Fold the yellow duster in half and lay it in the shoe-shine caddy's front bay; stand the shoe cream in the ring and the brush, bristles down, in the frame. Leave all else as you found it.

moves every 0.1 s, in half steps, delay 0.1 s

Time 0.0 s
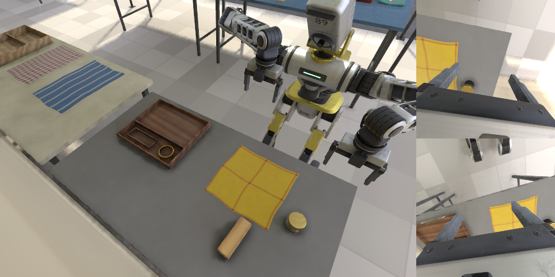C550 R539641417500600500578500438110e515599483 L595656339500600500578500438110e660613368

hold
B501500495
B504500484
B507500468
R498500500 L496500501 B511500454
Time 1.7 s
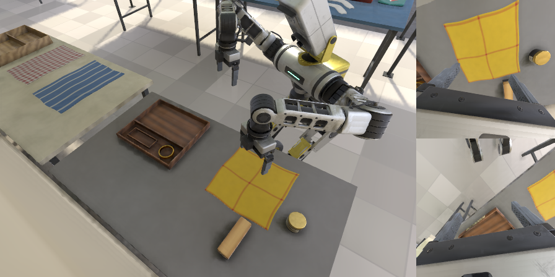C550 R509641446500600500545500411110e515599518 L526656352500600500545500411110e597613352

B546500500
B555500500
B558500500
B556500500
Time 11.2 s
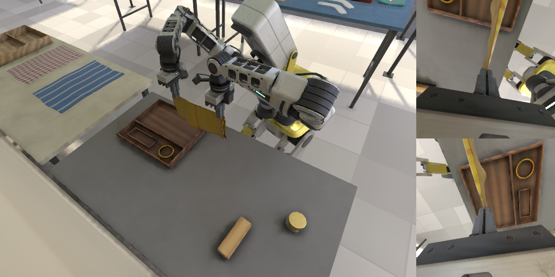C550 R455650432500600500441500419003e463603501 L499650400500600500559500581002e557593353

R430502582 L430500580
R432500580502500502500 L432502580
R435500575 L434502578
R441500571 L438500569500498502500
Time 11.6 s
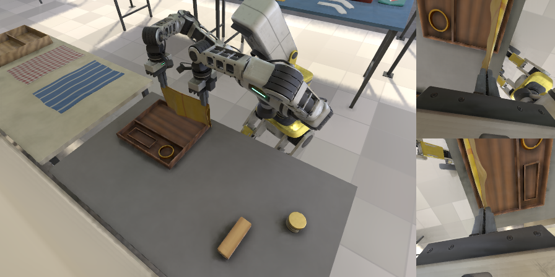C550 R440650450500600500442500419003e463611515 L485650418501600500558500581002e541594370

R454500554e506518525 L454500552
R471500535 L469500533
R486498516 L484500513
L494500501
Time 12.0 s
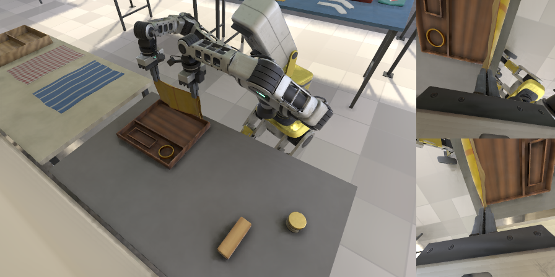C550 R431650460500600500442500419003e464616521 L476650429500600500558500582002e532598383

hold
hold
hold
hold
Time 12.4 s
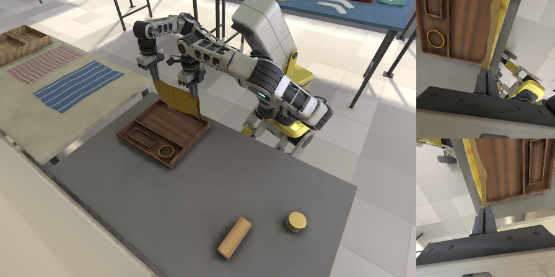C550 R431650460500600500442500419003e464617521 L475650429500600500558500582002e532598384

hold
hold
hold
hold
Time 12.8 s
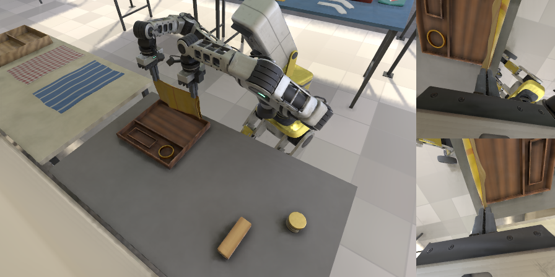C550 R431650460500600500442500419003e464617521 L475650429500600500558500582002e532598384

hold
hold
hold
hold
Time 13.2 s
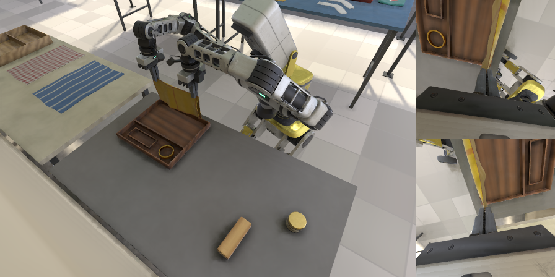C550 R431650460500600500442500419003e464617521 L475650429500600500558500582002e532598384

hold
R500510502500498500500 L500510502
R501520504 L501520506
R499534504 L501534508
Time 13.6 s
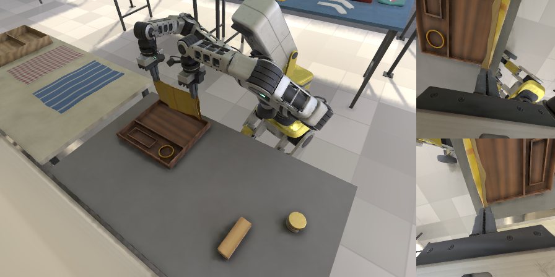C550 R431651461500600500443500418003e464617521 L476651429500600500558500582002e532598384

R499546504 L501546506502498500500
R493552497504498497500 L496552499504498497500e490514491
R488552486507498495500 L488552488507498495500
R480548475511500492500 L482550475511500492500
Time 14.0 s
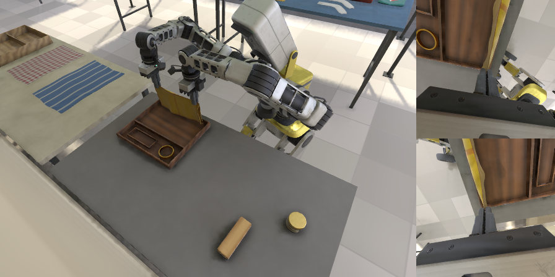C550 R430661460501600502443502418003e463621523 L475661429502600502557498582002e530601383

R474548466513500492500 L476548465513500492500
R473546462513500492500 L473546462513500492500
R476546463513500492500 L473544462513500492500
R476542463513500492500 L476542463513500492500
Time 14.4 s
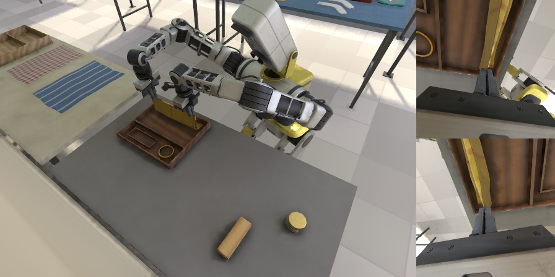C550 R425672453508599512444514419003e457619511 L470672422508599511556486581002e525609376

R476540465511500492500 L476540465513500492500
R476538467511500492500 L476538467511500492500
R477536469511500492500 L479536469511500492500
R479534469511500494500 L481536469511500492500
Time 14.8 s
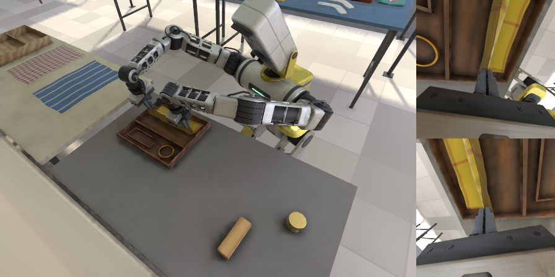C550 R420681446515597521445525420003e452620496 L465680415514597520555475580002e521619372

R479534471509500494500 L481536469511500492500
R479534473509500494500 L479534473509500492500
R482532475509500494500 L482530475509500494500
R487524480507500495500 L487522480507500495500
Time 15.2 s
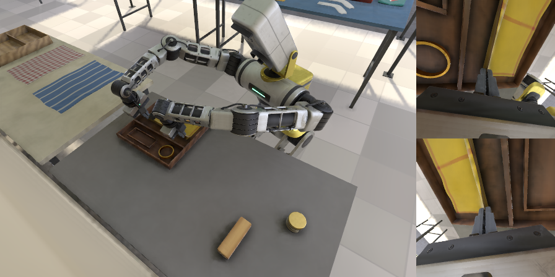C550 R415688439520594528446534423003e449624482 L460688408520594528553466577002e518629371

R491514485506498497500 L492514487
L497508494
R500502498 L500502498500500500500
L500500500
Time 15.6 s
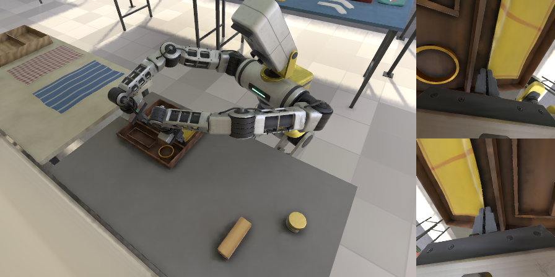C550 R414691437521593531448538424003e448628474 L459691406521593530553463576002e517634372

hold
R500500502500502500510 L500500500502500500510
R500498502500502500505 L500498500502500500505
R500496500500500500500 L498496500500500500507
R500490498500500500509 L498490500
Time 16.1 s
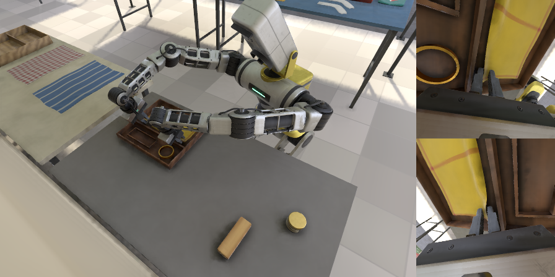C550 R414691437521593531447537424005e448628474 L459691406522593531553462576008e517634372

R498484498498500500514 L500484500498500500505
R500468498496500503500 L503468495496500503500
R500452500495498505510 L506454489495500505508
R503438504491496508500 L518442477493498505500
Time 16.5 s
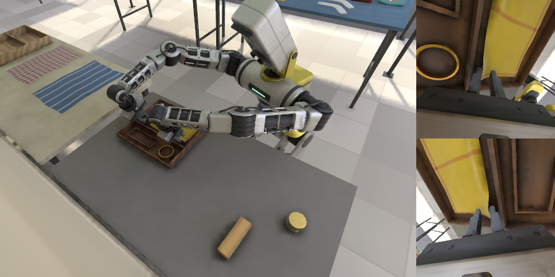C550 R414687437521593530447536423019e449626475 L458687405521593530553464577019e517631372

R503434508489492510508 L531442465490498504507
R509446517490480516500 L546452450492494499500e544442450
R512466522489468520506 L559470438491488497505
R512480526490462524500 L568488432493482493500
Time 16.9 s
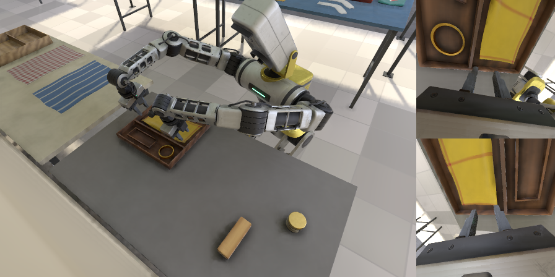C550 R415674438510596524451526417037e451619484 L465675398518595524552470580034e524620364

R513486528490458526507 L573498429492478491505
R515486528490454528500 L577502427492478489500
R517486528490454526506 L577502427492478489505
R516486526490456526500 L577500427492478489500
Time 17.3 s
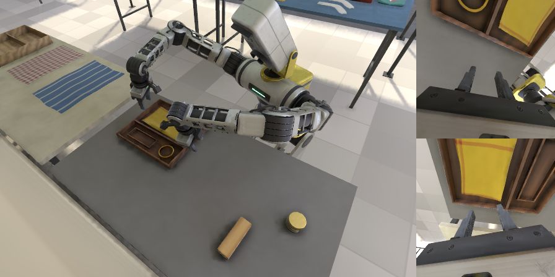C550 R418670445484598516476512404050e455616502 L481674383519596521538473589044e538613349

R516486526490456526507 L577502427492478489505e570482458
R518484525490456528500 L575502429492478489500e569484464
R518484525490456528506 L575500429492478489505e569490466
R516486524490456526500 L577500427490478489500e570496468
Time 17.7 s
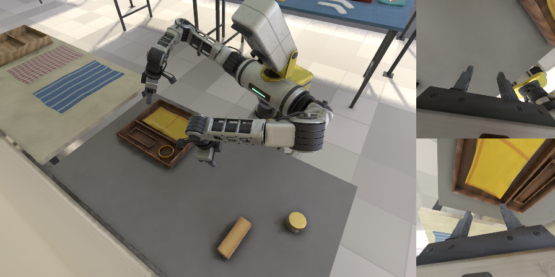C550 R421667450462592499508502400063e460623520 L498674367523595519520476595054e554610339

R516486522492458524503 L577502428490478489505e570498472
R515488518493468519500 L575502429492478489500e569500476
R510492513496480513500 L575502429492478489505e569508478
R505498505499490506500 L575502427492478489500e570526472
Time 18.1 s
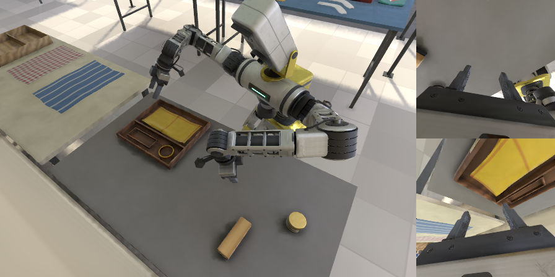C550 R425663455449583479538500407072e467636535 L515674351527595518502481598064e570609332

L575500427492478489504
R500500500 L577500427490476489500
L577500428490478489505
L575502429492478489500
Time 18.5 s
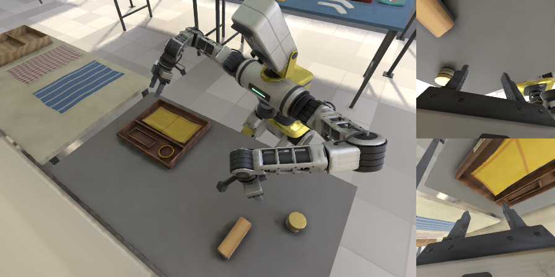C550 R426663456448582476542500409072e469639536 L531674335531594517483488598073e586614327

L575502427492478489505
L575500429490478489500
L572500433490480489500
L556500446493484493500
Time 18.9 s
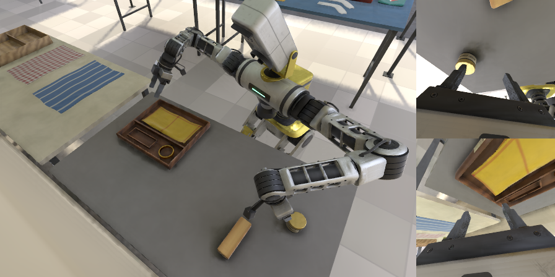C550 R425663456448582476542500409072e469639536 L548675320535592517466495594083e599620326

L537500464495490495500
L517500481497496496500
L505500493500498498503
hold
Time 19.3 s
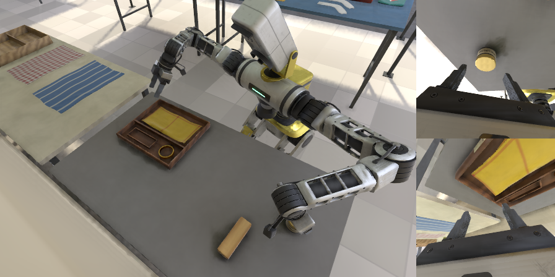C550 R426663456448582476542500409072e469639536 L557675311536592517458500591083e605623326

hold
hold
hold
L504510501
L509522505
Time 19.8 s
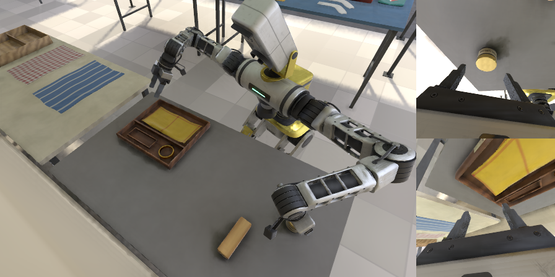C550 R425663456448582476542500409072e469639536 L557675311537591517458500591086e605623326

L513538508
L515546508e519536495
L515544506e517536495
L511536504e514524498
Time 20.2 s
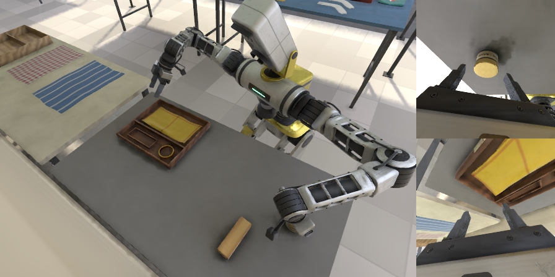C550 R425663456448582476542500409072e469639536 L560684313537591518458500591086e608628325

L507526503
R500500500 L505516503
L502508502
hold
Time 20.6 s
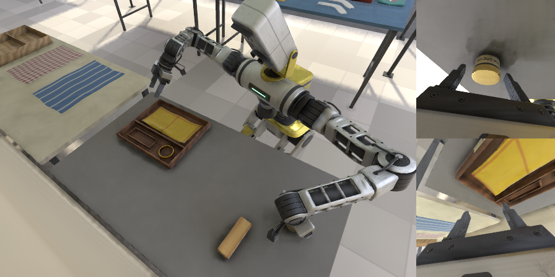C550 R426663456448582476542500409072e469639536 L561689313537591517458500591086e610632325

hold
hold
L500500500500500500460
L500500500500500500460
L500500500500500500460
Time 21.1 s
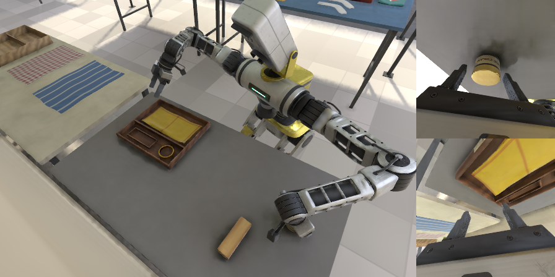C550 R425663456448582476542500409072e469639536 L561689313537591517458500591066e610632325

L500500500500500500490
L496494503500500500490
L493484505500500500490
L484466511
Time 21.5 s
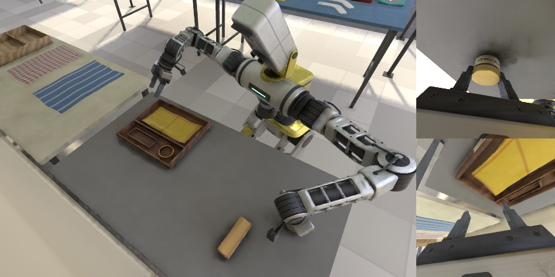C550 R426663456448582476542500409072e469639536 L561688314537591517458500591054e610632325

L474448516
L463444522500498500500
L454450530500492500500
L444464540500482500500
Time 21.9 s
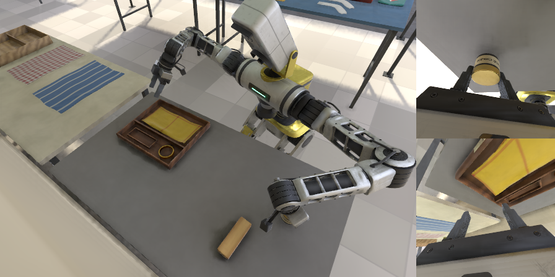C550 R426663456448582476542500409072e469639536 L555678318537591518456500590054e606627325

L431480548500474500500e446464503
L420492554500468500500
L416496556500466500500
L416500556500464502500
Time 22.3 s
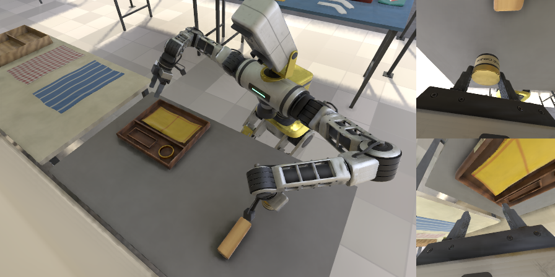C550 R425663456448582476542500409072e469639536 L539674329533591524439501579054e594620325

L416502556500464502500
L414500557500464502500e439480512
L414500557500464500500
L414500557500464500500
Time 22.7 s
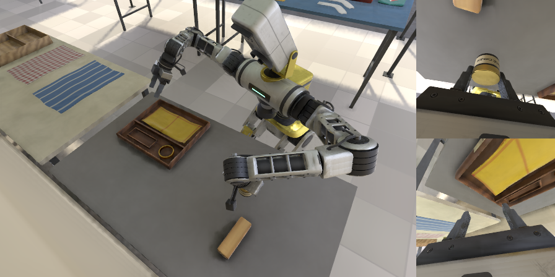C550 R425663456448582476542500409072e469639536 L520674341525591532420501560054e580616327

L414500555500464502500
L414500555500464502500
L414500555500464502500
L414500557500464502500e442490528
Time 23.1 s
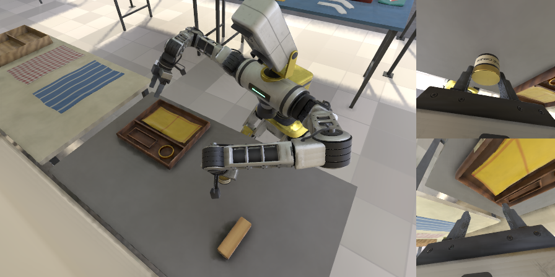C550 R426663456448582476542500409072e468639536 L502674353516591538407501537054e566614331

L414500555500464502500e442490532
L414500555500464500500
L414500555500464500500
L413498553500464502500
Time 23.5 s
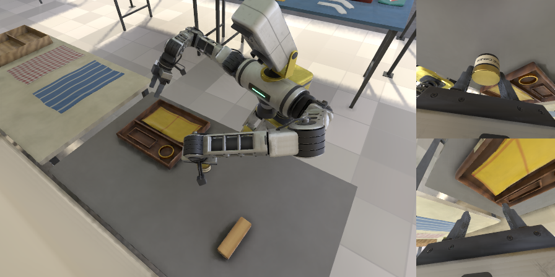C550 R425663456448582476542500409072e469639536 L483674366505591541401501510054e553613337

L413498553500464502500
L413500553500464502500
L413500553498464502500
L415500550498464502500
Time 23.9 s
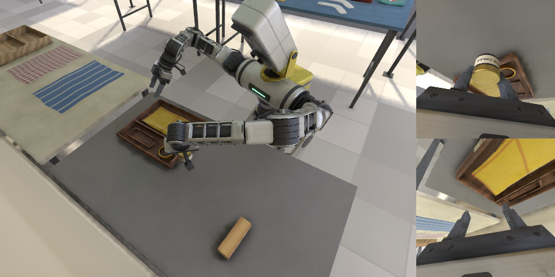C550 R425663456448582476542500409072e469639536 L464674377494591540401501483054e540613347

L417504550500466500500
L426510543500472500500
L441518534500480502500
L459522523500488502500
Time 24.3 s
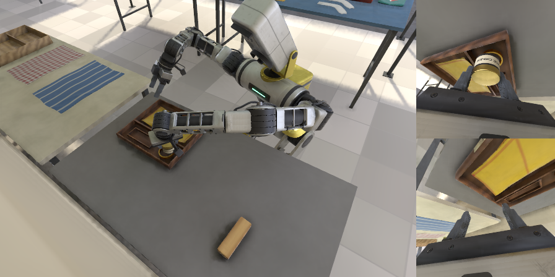C550 R425663456448582476542500409072e469639536 L447675388485591538408501461054e528617359

L478520514
L489512506
L496506501
hold
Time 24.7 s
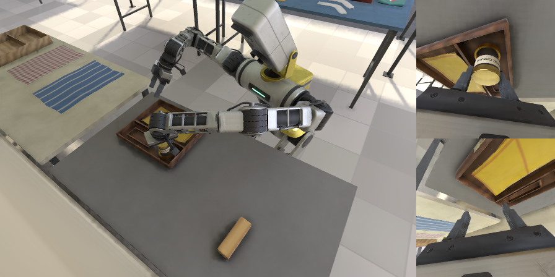C550 R425663456448582476542500409072e469639536 L442679391483591537409500458054e523622364

hold
hold
L500504502
L501510504
L501518504
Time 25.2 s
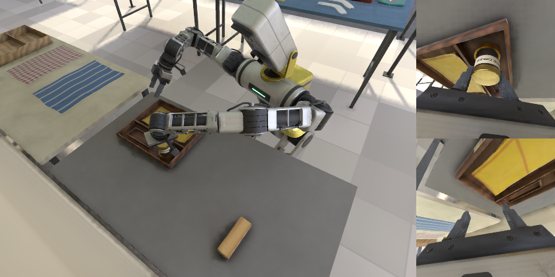C550 R425663456448582476542500409072e469639536 L442679391483591537409500458054e523622364

L501522504
L502524502
L500520500
L500516498
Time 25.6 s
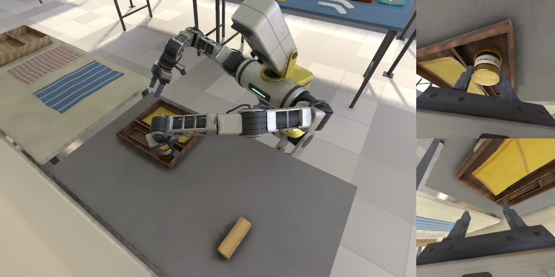C550 R425663456448582476542500409072e469639536 L443684392483591537409500458054e523624363

L500512500498500500500
hold
hold
L500500500
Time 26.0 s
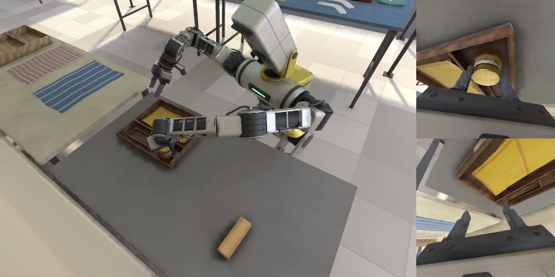C550 R425663456448582476542500409072e469639536 L443687392483591537409500458054e523624363

hold
L500500500500500500514
hold
hold
hold
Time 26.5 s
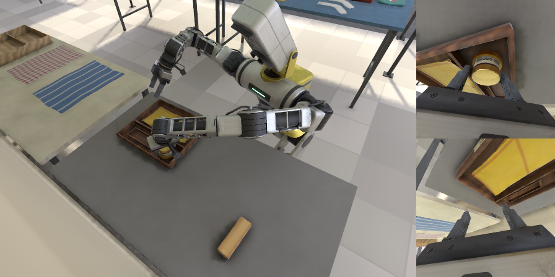C550 R425663456448582476542500409072e469639536 L443687392483591537409500458068e523624363

hold
L502490498
L503478493500500500505
R501500496 L506460489
R504500489 L511448482
R513502467 L526450471498500498500
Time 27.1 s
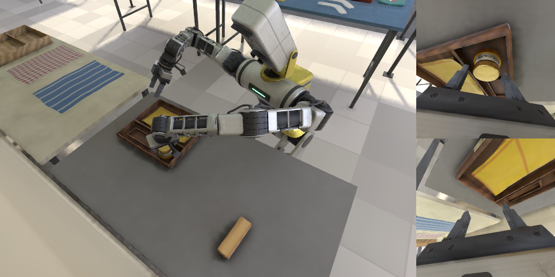C550 R426663455448582476542500409072e468639536 L443682390483591537409500458073e524622363

R521502444 L542460461495500497500
R527502420 L561474449493500497500
R533502405 L575484441491500495500
R536504399 L581490438491500495500
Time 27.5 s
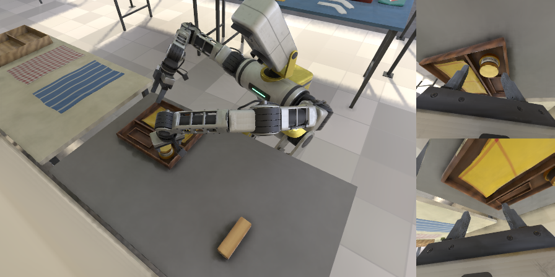C550 R430664444448582477542501409072e464629528 L452673382484593534409500458073e532614356

R536504401 L583492436491500493500
R536504401 L583492436489500494500
R536504399 L583492436489500494500e572482458
R536502399 L583492438491500493500e574492457
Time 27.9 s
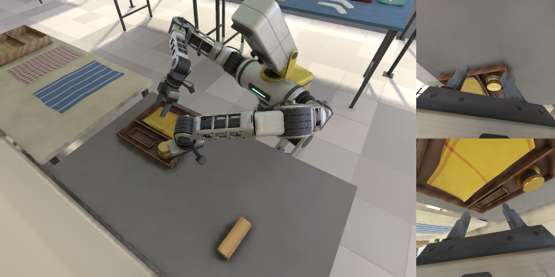C550 R438664422448582477541501409072e457615506 L470671368487596526409500458073e548605346

R538502398 L583492436491500493500e574502457
R536504401 L583492438489500494500e575504461
R536504401 L583492438489502496500e577512461
R536504401 L583492436489502494500e576514467
